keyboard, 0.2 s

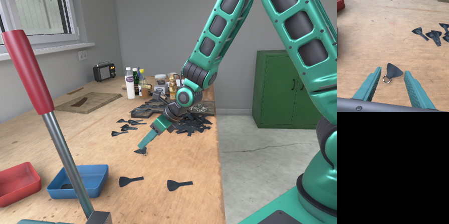R -108 407 769, -60 74 30, 44 0 90, 58. Camera 460, -2 35 94, 100 5 0

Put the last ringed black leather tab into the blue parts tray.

> a7 f14 w3
